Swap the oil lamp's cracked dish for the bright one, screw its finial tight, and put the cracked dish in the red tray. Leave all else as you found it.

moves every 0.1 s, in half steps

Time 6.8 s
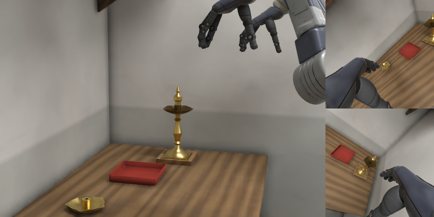C512 R579532650500600500409500541096t515488623i521606624m504606625r487607622l472604602e625533591 L540521545500600500591500459096t515512623i521394624m504394625r487393622l472396602e582533495

R504500501 L504498501
Re495510507
R502498502e487522520
R502498502e484528527
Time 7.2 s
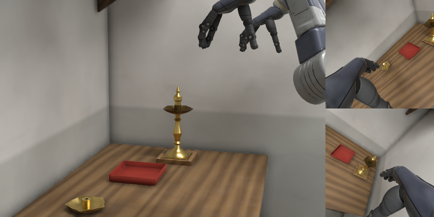C512 R579532650500600500409500541096t515488623i521606624m504606625r487607622l472604602e623535593 L540520545500600500591500459096t515512623i521394624m504394625r487393622l472396602e582533495

Re489518520
hold
hold
hold
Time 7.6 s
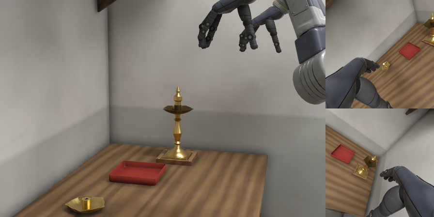C512 R579532650500600500409500541096t515488623i521606624m504606625r487607622l472604602e622537595 L540520545500600500591500459096t515512623i521394624m504394625r487393622l472396602e582533496

B503502504
B509509515
B518517530
B527525544
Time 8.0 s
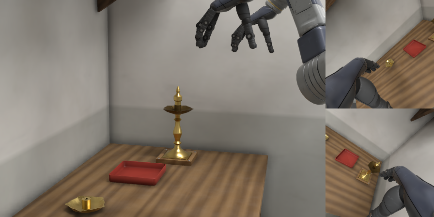C512 R572532644500600499407500536096t515488623i521606624m504606625r487607622l472604602e616537590 L538520538500600500593500464096t515512623i521394624m504394625r487393622l472396602e580533489

B533532555
B538538563
B540541569
B541542571
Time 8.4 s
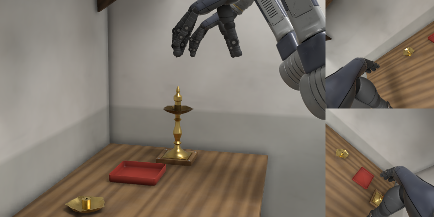C512 R533532605500600500401500515096t515488623i521606624m504606625r487607622l472604602e592537568 L522521494501600500599499485096t515512623i521394624m504394625r487393622l472396602e576533461

B540541569
B537538564
B532533555
B527526544
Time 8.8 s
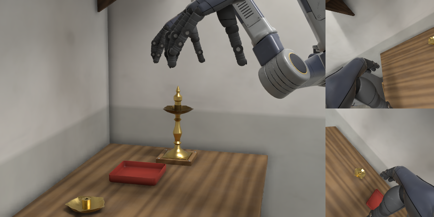C512 R511532570500600500400500499096t515488623i521606624m504606625r487607622l472604602e573537539 L519521459500600501600500501096t515512623i521394624m504394625r487393622l472396602e578533432

B519518532
B510509517
hold
hold
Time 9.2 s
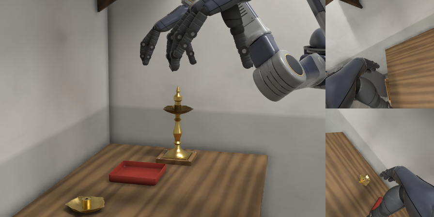C512 R505532558500600500400500493096t515488623i521606624m504606625r487607622l472604602e568537530 L520520447500600500600500508096t515512623i521394624m504394625r487393622l472396602e580533423

hold
hold
hold
hold
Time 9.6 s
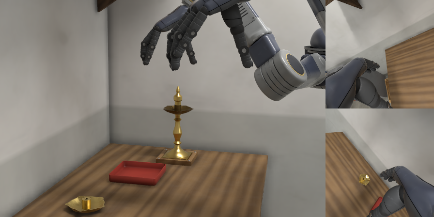C512 R504532557500600500400500493096t515488623i521606624m504606625r487607622l472604602e568537530 L519521447500600500600500507096t515512623i521394624m504394625r487393622l472396602e580533423

hold
hold
hold
hold
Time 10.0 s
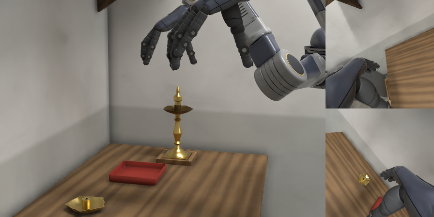C512 R505532558500600500400500493096t515488623i521606624m504606625r487607622l472604602e568537530 L520520447500600500600500507096t515512623i521394624m504394625r487393622l472396602e580533423

hold
Ri501500500r500492501l500499501
Ri502500500m501500500r500462496l502480507
Rm502500500r502437471l505448498
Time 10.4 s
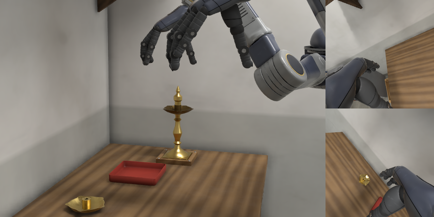C512 R504532557500600500400500493096t515488623i522605624m504606625r487592623l472599605e568537530 L519521447500600500600500507096t515512623i521394624m504394625r487393622l472396602e580533423

Ri502500500m502500500r502448450l507438471
Rr502475452l505460452
Rr501496474l502488464
Rl500501483
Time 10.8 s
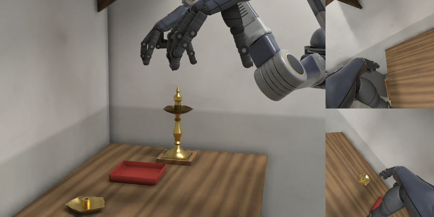C512 R505532558500600500400500493096t515488623i524605624m506606625r490540568l479538563e568537530 L520520447500600500600500507096t515512623i521394624m504394625r487393622l472396602e580533423

hold
R505502515500504502500t500508501i500489501m500492500r500500499l500500497e504498497
R507506539501512504500t500512501i500485501m500488500e513488492
R509510563503518506500t500512501i500487500m500488500e518480489
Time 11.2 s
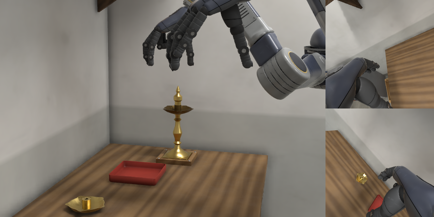C512 R505533563498600501400498499082t515497624i524592626m506597625r490540567l478539560e570536529 L519521447500600500600500508096t515512623i521394624m504394625r487393622l472396602e580533423

R512516583505524507500t500512500i500489500m500488500e518482489
R514518593505528507500t500513500i500488500m500488500e500498500
R512520595505530507500t500512500i500495500m500488500e482516511
R511520598506530509500t500505500i500495500m500495500e474524517
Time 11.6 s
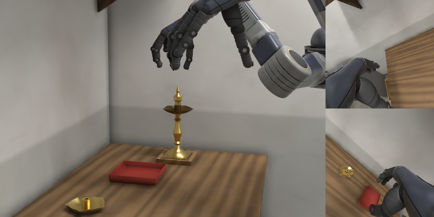C512 R507537583493600505402492520055t515512624i524582625m506582625r490540567l478539560e570535529 L520520447500600500600500507096t515512623i521394624m504394625r487393622l472396602e580533423

R513520597506530509500t500504500i500498500m500496500e471524521
R514520595505530507500t500508499i499494499m500496499r500501499l501500499e471524521
R512518595506530509500t500502500i500499500m500498500l501500500e470520525
R512518595506530509500t500508499i500496500m500495499l500500499e464526528
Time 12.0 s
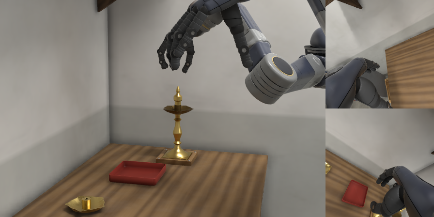C512 R509541604488599511410485541047t515517624i524578625m506579625r490540566l479539559e564540534 L520520447500600500600500507096t515512623i521394624m504394625r487393622l472396602e580533423

R512518595506528509500t500497500i500502500m500501500l500500501e460534539 Le496502503
R512520595505528507500i500502500
R512520595505530507500
R512520593504530510500
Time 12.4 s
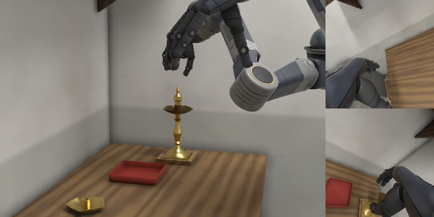C512 R511545623486598517420479557050t515515624i524579625m506579625r490541566l479539560e556546543 L519520447500600500600500507096t515512623i521394624m504394625r487393622l472396602e580533423

R512518593504530510500
R512518595506530509500e475520541
R512520595506528509500e477520541
R512520593506528509500e477524545
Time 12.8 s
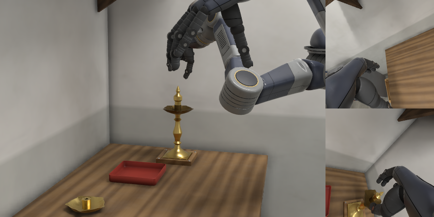C512 R514550646484596524439471574050t515514624i524579625m506580625r490541566l479539560e550550552 L520520447500600500600500507096t515512623i521394624m504394625r487393622l472396602e580533423

R512520593505530507500e478522550
R511518585505526507500e483518542
R510514571505522507500e486516539
R508508547503516506500
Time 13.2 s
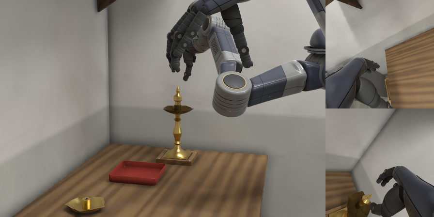C512 R516554664484594530455466583050t515514624i524579625m506580625r490541566l479539560e545554562 L519521447500600500600500508096t515512623i521394624m504394625r487393622l472396602e580533423

R503504520
hold
hold
hold
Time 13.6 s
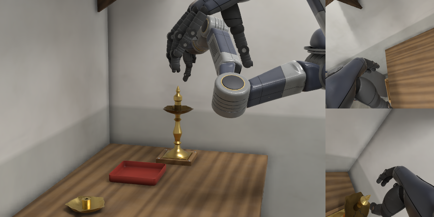C512 R516554664484594530457466583050t515514624i524579625m506580625r490541566l479539560e545555564 L520520447500600500600500507096t515512623i521394624m504394625r487393622l472396602e580533423

hold
hold
R505498503
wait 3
R501506504496506499500
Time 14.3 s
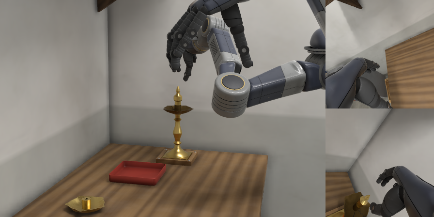C512 R516554665484594530457466583050t515514624i524579625m506580625r490541566l479539560e545555564 L520520447500600500600500507096t515512623i521394624m504394625r487393622l472396602e580533423

R499514506491514495500
R496520511485522494500
R494524511483526495500
R494526513483528495500
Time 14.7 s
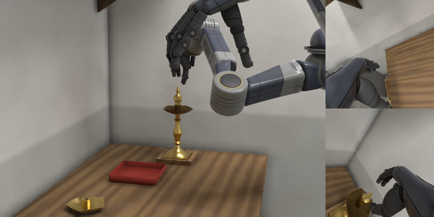C512 R515558666491597523469476592050t515514624i524579625m506580625r490541566l479539560e544554567 L519520447500600500600500507096t515512623i521394624m504394625r487393622l472396602e580533423

R496526513483528495500t500505500i500496500m500496500
R498524511483530495500i500495500
R497524509485530496500i500495500m500496500
R499524506487530498500t500504500i500498500l500500499e495496519
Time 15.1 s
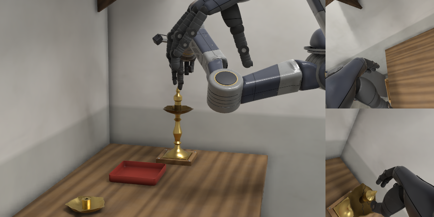C512 R514563668498599512488487598043t515518624i524575625m506576625r490541566l479539560e542553573 L519520447500600500600500507096t515512623i521394624m504394625r487393622l472396602e580533423

R501524506490532502500t501515498i499493499m500493499r500500498l500501498e496496515
R501522504492532501500t500504500i500498500m500498500r500499500l500500499
R502522502494532501500t500496501i500501501m500500501l500500501
R502522502494534501500t499492501i501503501
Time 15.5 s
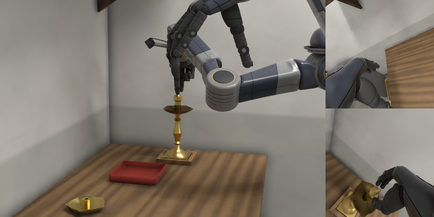C512 R514569668500600505515495599033t515525624i523572625m506573625r490540565l478539559e541553576 L520520447500600500600500507096t515512623i521394624m504394625r487393622l472396602e580533423

R500524502492532501500r500500501
R501520504494526501500
R503514504496520501500l501500500
R504508501496512501500
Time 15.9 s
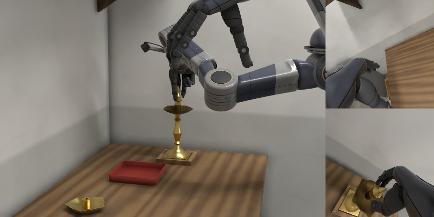C512 R514574669500600501535499594039t515520624i524573626m506573626r490540566l478539560e541554580 L519520447500600500600500507096t515512623i521394624m504394625r487393622l472396602e580533423

hold
R502498500
hold
hold
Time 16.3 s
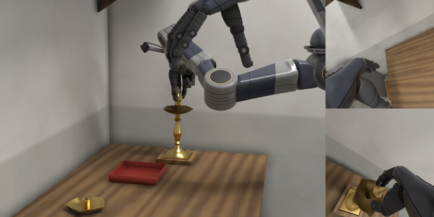C512 R514574668500600500537500593039t515520624i524573626m506573626r490540566l479539560e541554581 L520520447500600500600500507096t515512623i521394624m504394625r487393622l472396602e580533423

hold
Rt500508500i500490499m500491499
Rt500512500i500487499m500487499
Rt500511500i500494500m500489500
Rt500501499i499498499m500500499
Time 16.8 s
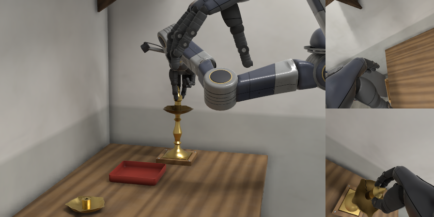C512 R514574669500600500537500593024t515527625i525567626m506566626r490540566l479539560e541554581 L520520448500600500600500507096t515512623i521394624m504394625r487393622l472396602e580533423

Rt502516494i498491497m500494496r500501498l500500498
Rt504530487i497483494m499486492r500500497l500500497
Rt504536483i497479492m499482491r500500497l501500497
Rt504534484r500500497l501500497
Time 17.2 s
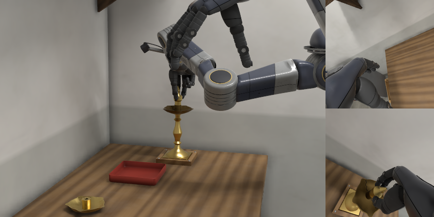C512 R514574669500600500537500593022t515530623i524567625m505566624r490540564l479539558e541554581 L519520447500600500600500507096t515512623i521394624m504394625r487393622l472396602e580533423

R502500502500494500500t504535484i496477492m500481492r500500497
R503500504500486500500r500500497l500500498
R503502504500478500500r500500497l500500498
R503502504500472500500e503502483
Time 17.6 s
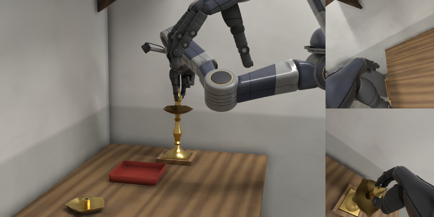C512 R514574669500600500527500596021t515530623i524566625m505565624r490540560l479539554e541554580 L520520447500600500600500508096t515512623i521394624m504394625r487393622l472396602e580533423

R502502502500466500500r500501497l500501498
R502502502500458500500
R502502502500450500500
R502502502500440500500r499501499l500501499e500486488
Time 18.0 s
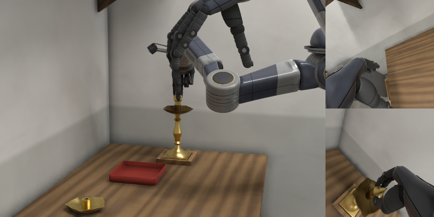C512 R514574669500600500496500600021t515530623i524566625m505565624r490541557l479540552e541554576 L520520447500600500600500507096t515512623i521394624m504394625r487393622l472396602e580533423

R502504502498428500500
R502504502498416500500
R502504502500408500500t502519494i499488497m500490497
R502504502500406500500t500499500i500499500m500499500r501500500e491462542
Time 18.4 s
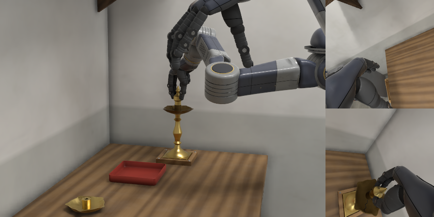C512 R514574669500600500439500580021t515529623i524566625m505565625r490541557l478541552e540548578 L520520447500600500600500507096t515512623i521394624m504394625r487393622l472396602e580533423

R502504502500406500500t500501500i500499500
R502504502498406500500t500501500i499499500
R502502502498406500500e500472585
R502500502498406500500t500506499i499496499m501499500r499499509l501498508
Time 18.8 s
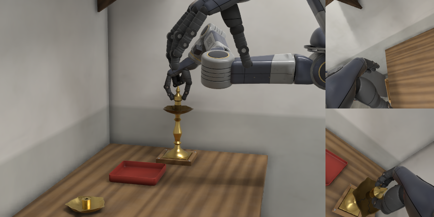C512 R514575669500600500402500521025t515527624i524567626m505566625r491541557l478541552e539540594 L519521447500600500600500508096t515512623i521394624m504394625r487393622l472396602e580533423

R504498499500426500500t500503500i500498500r500499504l500499504
R504498499500460502500t499500500i501500500m499500500r500500498l500500498
R504498499500508500500t500498500i500502500m499501500r500501494l499502497e499496494
R502498498500564500500t500497500i500503500m500503500r500501496l500502498e492500443
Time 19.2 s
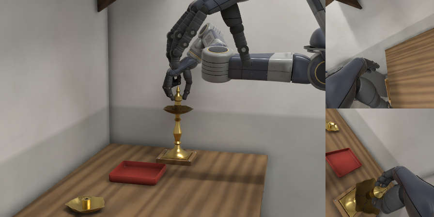C512 R514575669500600500400500491026t515526624i524568626m505566625r491541558l478540553e540539602 L519520448500600500600500507096t515512623i521394624m504394625r487393622l472396602e580533423

R502498498500598500500t500496500i500503500m500504500l500501499
R504498497500608500500m500503500
R504498499500608500500t500499500i500502500m500502500r500499504l501498502e504534406
R502498500502604500500i500501499m501501500l500499502
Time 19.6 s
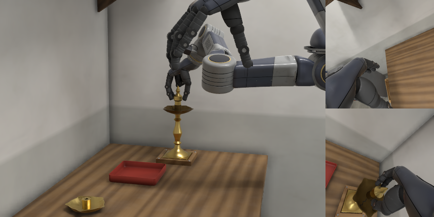C512 R514575669500600499422501563033t515523624i524571626m505570625r491541558l478541553e539544583 L519520447500600500600500508096t515512623i521394624m504394625r487393622l472396602e580533423

R500498502502600500500i500500499e510530441
R500498502502596500500m501500500r499500505l501498503
R500498502502596500500t500504500i500496500m501496500r499500506l501499505
R500500502502600500500t500505500m501495500e500522512
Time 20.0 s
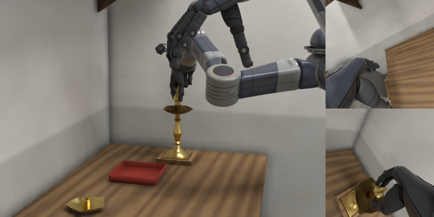C512 R514575669500600499476501597033t515523624i524571625m506571625r490540563l479539556e541551575 L520520447500600500600500507096t515512623i521394624m504394625r487393622l472396602e580533423

R500500502502598500500t500505500i500496500m500495500r500500502
R502498502502568500500i499499500m500499500
Rt501514496i499494498m499493497r500500498l500500499
R502498502498470500500t503525491i498489497m499489495r500500497l500500497
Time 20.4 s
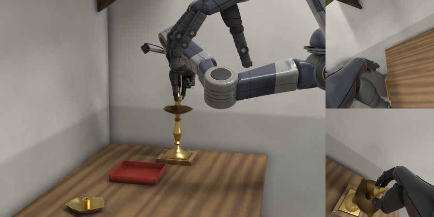C512 R514575669500600500534500594026t514527625i524567625m506567626r490540566l479539559e541552579 L519520447500600500600500507096t515512623i521394624m504394625r487393622l472396602e580533423

R502498502498422500500t504526490i498489496m499489495r500500497l501500497e504492467
R502498502500404502500t504525491i498487497m500488496r500500497
R502498502500404502500t503524492m500489496r500500497l501501498
R502498502502404500500t502523492r500500497l500500498
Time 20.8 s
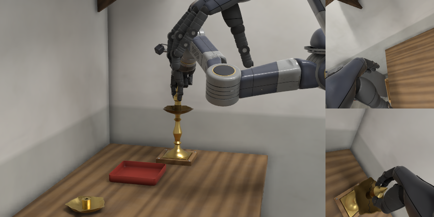C512 R514575669500600499471501596022t516529624i523567625m505565625r490540562l479540556e541549574 L520520447500600500600500507096t515512623i521394624m504394625r487393622l472396602e580533423

R502498502502404500500t501521493i499488497m500491497r500500497l500500498
R502498502500400500500t500516495i500492498m501494498r500501497l500500498
R502498502500396500500t500512496i500494498m501495498l500501498
R502498500500392500500t499510497i499495498m501496498r500501498l500501498
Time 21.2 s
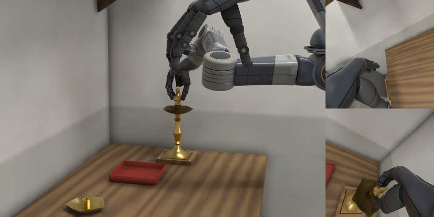C512 R514575669500600500418500558022t515529624i524567625m506565625r490540559l479540553e539541586 L519520447500600500600500507096t515512623i521394624m504394625r487393622l472396602e580533423

R502498500500390500500t499509498i499495499m500496499r500501498
R502498500500406500500t500506499i499497500m500498500r500500499e509478588
R504498499500446500500t501502500i500499500m500499500r500500501l500500501
R504498499500496500500t501500500i500501500m500501500
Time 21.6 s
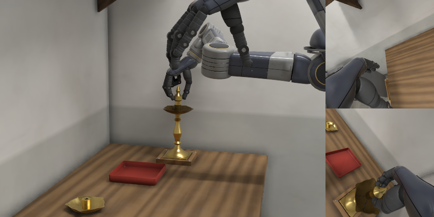C512 R514575669500600500401500486024t515527624i524567626m506566625r490541557l478541552e541536603 L520520448500600500600500507096t515512623i521394624m504394625r487393622l472396602e580533423

R502500498498552500500t500498500i500502500m500502500r500500501
R502500498500594500500t500497500i500504500m500504500
R504498497502608500500e496524395
R504498497502608500500i500501500
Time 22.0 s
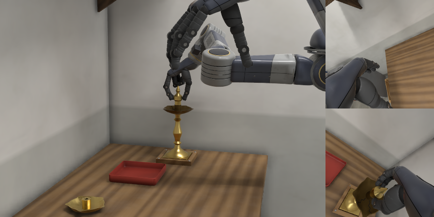C512 R514575669500600499409501542031t515524624i524571625m506570625r490541558l478541553e539540588 L520520447500600500600500508096t515512623i521394624m504394625r487393622l472396602e580533423

R502498500502604500500t500498500r500500502l501499502
R502498502502602500500r500499504l501499504e510532439
R502498502502598500500t500499500l500499503
R500498502502596500500t500503500i500497500m500497500r500500506l500499505
